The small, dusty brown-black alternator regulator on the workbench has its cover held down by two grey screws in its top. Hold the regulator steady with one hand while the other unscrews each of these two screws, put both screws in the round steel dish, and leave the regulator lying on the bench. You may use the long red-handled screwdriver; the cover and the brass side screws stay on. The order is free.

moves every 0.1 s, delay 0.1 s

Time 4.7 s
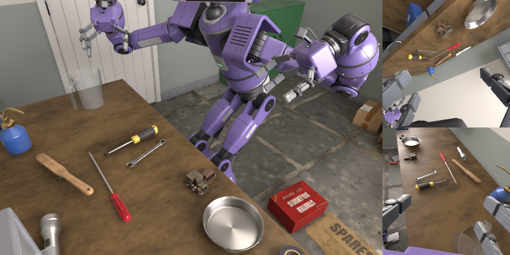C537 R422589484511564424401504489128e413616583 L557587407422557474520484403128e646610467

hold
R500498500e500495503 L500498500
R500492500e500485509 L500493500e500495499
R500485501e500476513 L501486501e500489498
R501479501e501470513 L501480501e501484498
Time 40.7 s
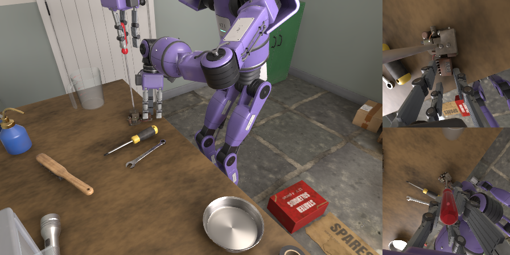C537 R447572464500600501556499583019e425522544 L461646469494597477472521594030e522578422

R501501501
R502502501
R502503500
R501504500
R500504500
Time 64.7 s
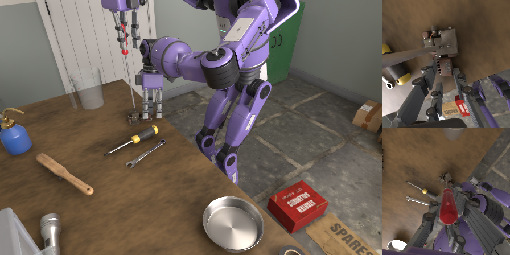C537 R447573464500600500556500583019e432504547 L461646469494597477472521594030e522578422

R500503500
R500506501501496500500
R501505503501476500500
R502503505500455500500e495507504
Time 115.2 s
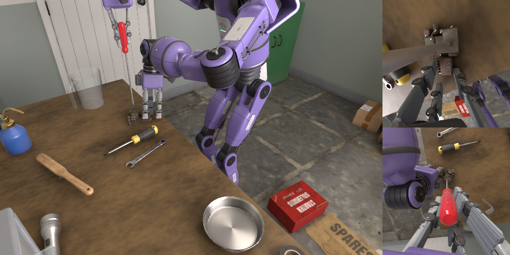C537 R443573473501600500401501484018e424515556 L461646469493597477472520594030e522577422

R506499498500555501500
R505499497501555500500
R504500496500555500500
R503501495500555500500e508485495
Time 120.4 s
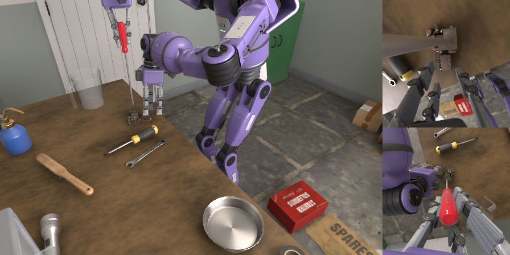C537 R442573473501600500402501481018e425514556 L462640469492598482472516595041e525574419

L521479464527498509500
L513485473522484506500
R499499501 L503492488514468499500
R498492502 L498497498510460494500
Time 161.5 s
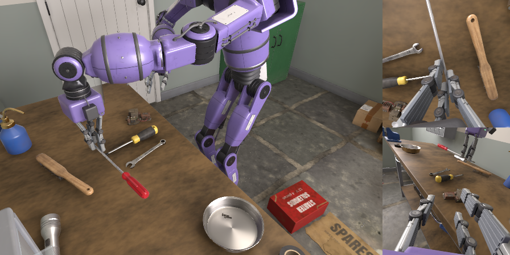C537 R463631498490534407401499511050e464603640 L427628399502600499425501434005e506562428

L492540503500506500500
L499538500
L500525499499500500500
L501512499
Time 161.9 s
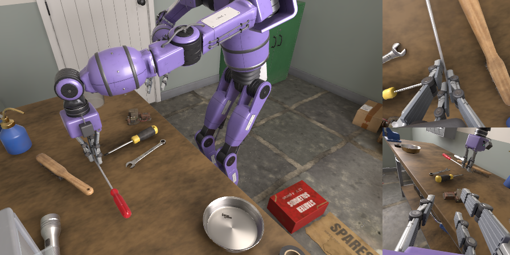C537 R463631498490534407401500511050e464603640 L423642401502600499419502442005e496567439

L501504501499500500500
hold
hold
L500503499
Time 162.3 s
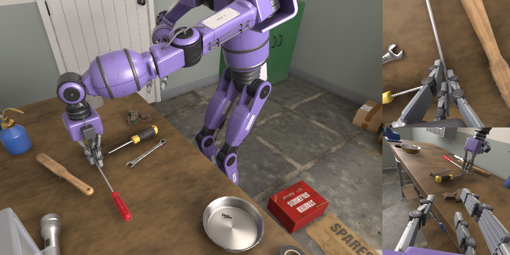C537 R463631498490534407401499511050e464603640 L423645401502600499418501442005e496569439

L499506499499500499500
L499507500
L500506500499500500512
hold
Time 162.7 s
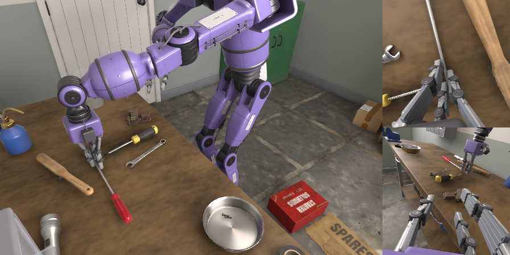C537 R463631499490534407401500511050e464603640 L423648401502600498418501442005e494569443

hold
L499500500
hold
hold
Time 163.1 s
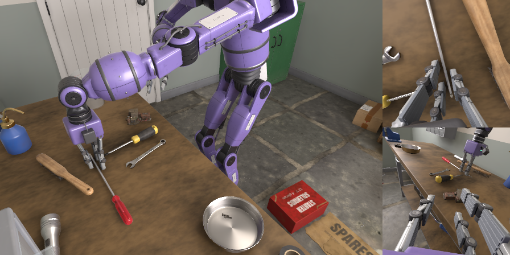C537 R463631498490534407401499511050e464603640 L423648400502600498418501442018e494569443

L500501500
hold
hold
L499491500499500501504
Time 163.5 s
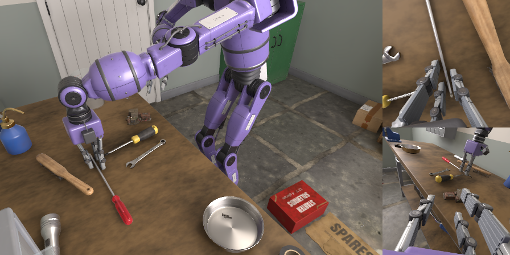C537 R463631498490534407401500511050e464603640 L423648400502600498418501442018e494569443

L499480500498501503511
L500468499497502506500
L502462502496502508514
L506468511494509509500
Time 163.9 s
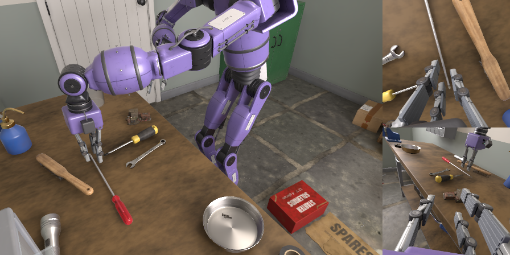C537 R463631498490534407401500510050e464603640 L423637400496600494417493444020e503568432

L511483522493520509500
L515492528493526508500
L518494533492529505500e538503481
L521496538491532502504
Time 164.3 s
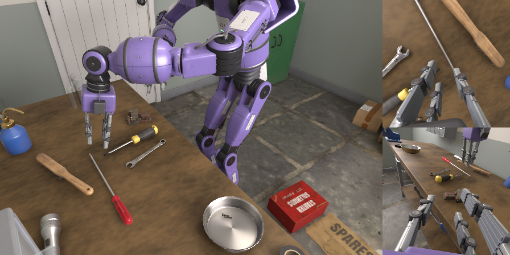C537 R463631498490534406401500510050e464603640 L428630410480597486407477473032e523566418

L521497540492534499500
L521496540493534496500
L521498539493533495500
L521497539493533495503
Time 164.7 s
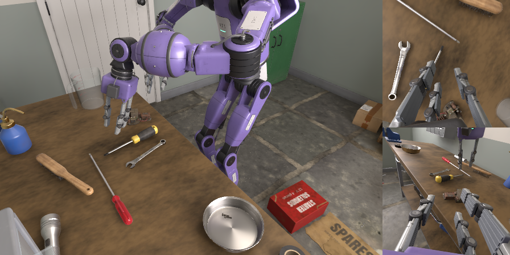C537 R463631498490534406401499510050e463603640 L438628428474595485406478525036e534565413

L521497539493534495500
L521497539494534495500
L522497539496533493500
L521497540497533490504
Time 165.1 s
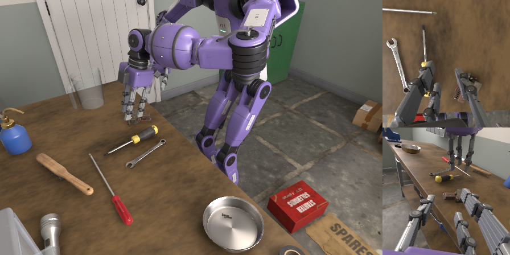C537 R463631498490534407401499510050e464603640 L448627446474596488430490571039e537562412

L521497540499534486500
L521500538501533484500
L517511531502527486500
L513523523503520488500
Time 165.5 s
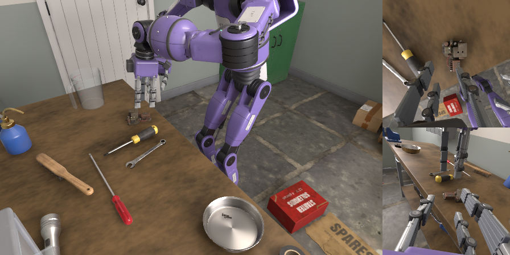C537 R463631499490534407401499511050e464603640 L457627463490599496471500596043e532559413

L507525512503511491500
L502520503502503495500
L500510500
L500503500
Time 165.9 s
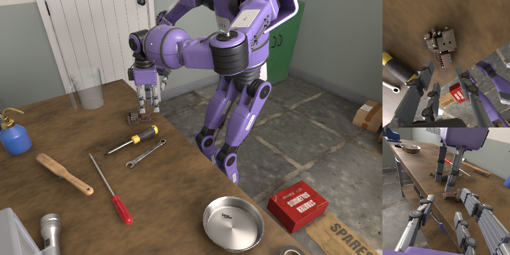C537 R463631498490534407401500511050e464603640 L460636467501600501485499599043e526564416

hold
hold
L498507501500498500500
L498514503500497500500
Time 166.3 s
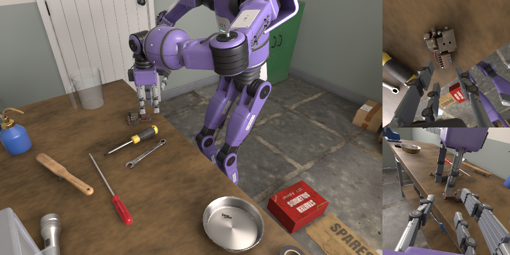C537 R463631498490534407401499511050e464603640 L460637467500600501484499599043e526564416

L499517503500498500500
L499515501
L500513500500499500500
L500510500
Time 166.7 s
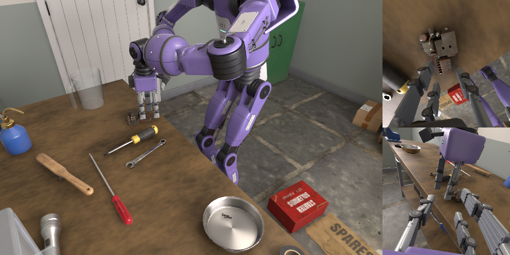C537 R463631498490534407401500511050e464603640 L459644468501600501482499598043e525568418

hold
L500501500
L500501500500500500460
L500501500500500500460
L500501500500500500460
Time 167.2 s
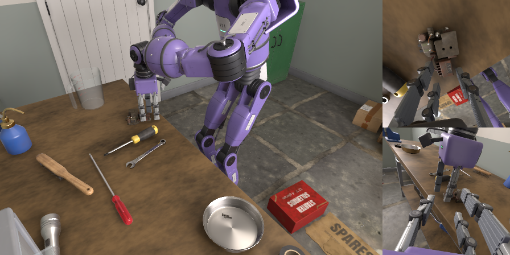C537 R463631498490534407401499511050e464603640 L459646468500600501481499598043e525570418

L500501500500500500460
L500501500500500499469
hold
hold
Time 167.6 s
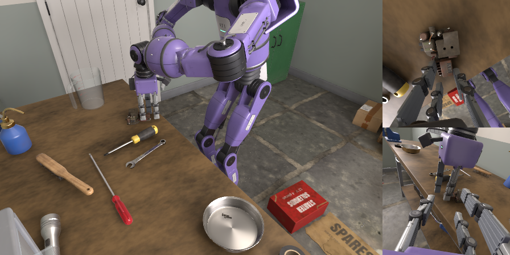C537 R463631499490534407401499511050e464603640 L459646468500600500481500598030e525570418

hold
L500491500
L501480499500500500500
L503470493500499501500
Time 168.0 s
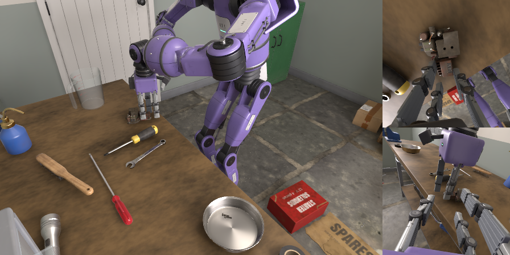C537 R463631498490534407401500511050e464603640 L459643468501600500481500598030e525569418

L510468487500497500500
L518477475500494500500
L526491466500492500500
L529499462500491500500
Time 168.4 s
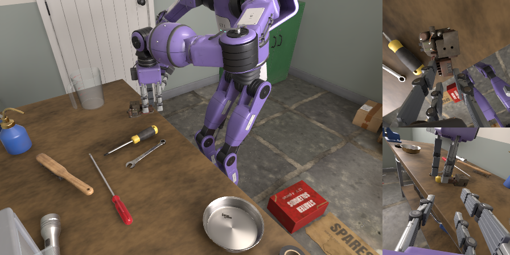C537 R463631499490534406401500510050e464603640 L465632460500600500475500597030e532561413

L529499461500490500500
L528499463500490500500
L529500463500491499500
L529500462500491499500e538483496
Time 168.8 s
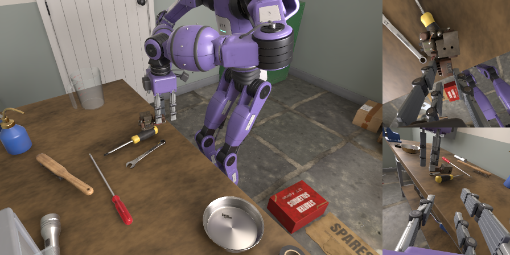C537 R463631498490534406401500510050e463603640 L478632443500600501460499592030e551557408

L528499461499491500500
L528500462499491500500
L529500463499490500500
L529499462499490500500
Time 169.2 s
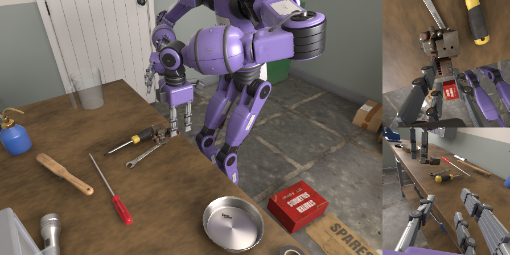C537 R463631498490534407401500510050e464603640 L490632428501600501450500586030e568550407

L528499462500491500500
L528500462500491500500
L529500462499491500500
L529500463499491500500
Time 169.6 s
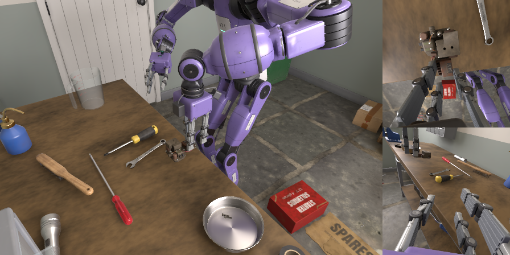C537 R463631498490534406401500510050e464603640 L503632411501600501437500578030e582544409

L528502464499491500500
L524512469499492500500
L517523477499494500500
L509526488500497500500
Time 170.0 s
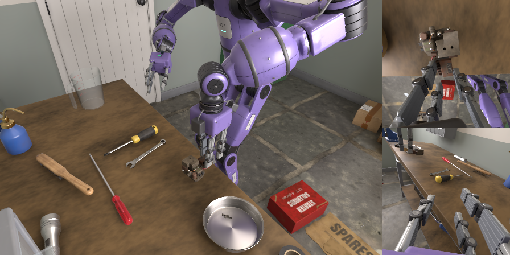C537 R463631499490534407401499510050e464603640 L516636394501600500427500568030e590540412

L502522497e495506498
L500516500
L499510501
L500506501
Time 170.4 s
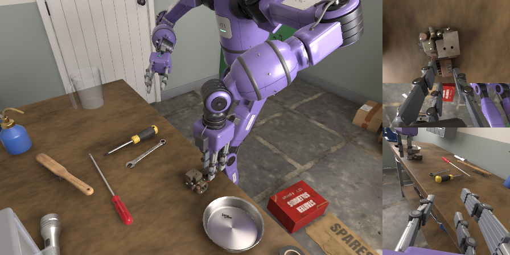C537 R463631498490534407401499510050e464603640 L517645392501600500426500567030e589543411

L500501500
hold
hold
L500500500500500500512
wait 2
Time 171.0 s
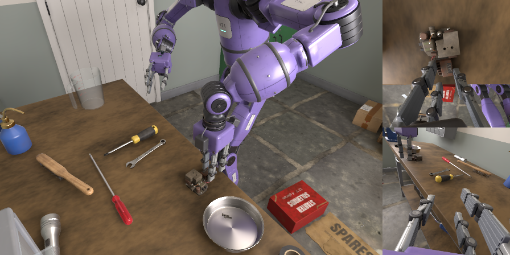C537 R463631498490534407401500511050e464603640 L517646392500600500426500567030e589544411

hold
hold
hold
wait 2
L500490500500500500504
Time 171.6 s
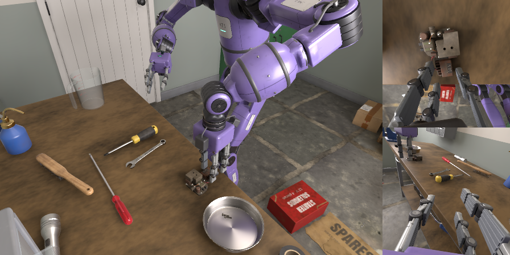C537 R463631498490534407401500511050e464603640 L517646392501600500426500567042e589544411

L500478500500500500513
L500465502498500501500
L502456505496500502523
L503452507493500503500
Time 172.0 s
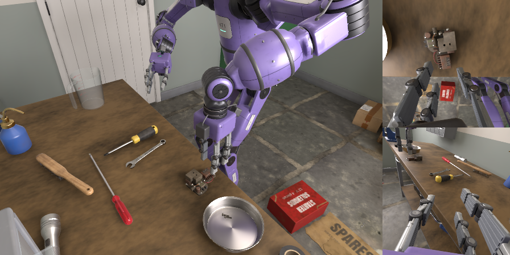C537 R463631498490534407401499511050e464603640 L517634393499600498425501567054e591539412

L504455508491500504508
L503466507492500504500
L502477505495500502500
L501489502498500501500
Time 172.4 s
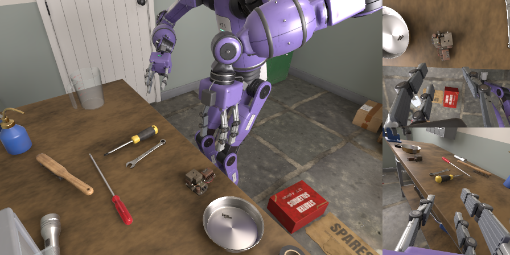C537 R463631499490534406401499511050e464603640 L519616396494599485425505566070e600527418

hold
hold
hold
hold
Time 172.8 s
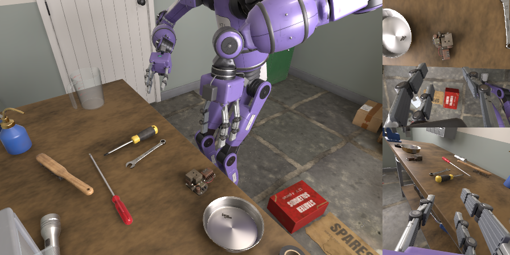C537 R463631498490534407401500511050e464603640 L519614396493599484425505566070e602525419

hold
hold
hold
hold
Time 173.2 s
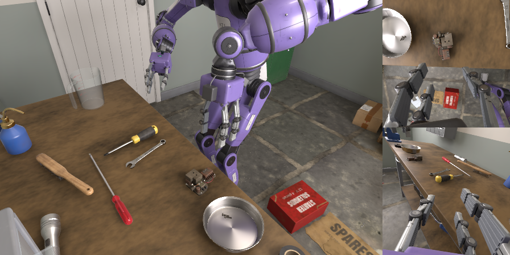C537 R463631498490534407401499511050e464603640 L519614396493599485425505566070e602525419

hold
hold
hold
hold
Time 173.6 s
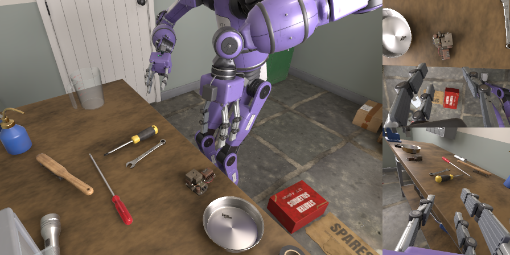C537 R463631498490534407401499511050e464603640 L519614396493599485425505566070e602525419

done
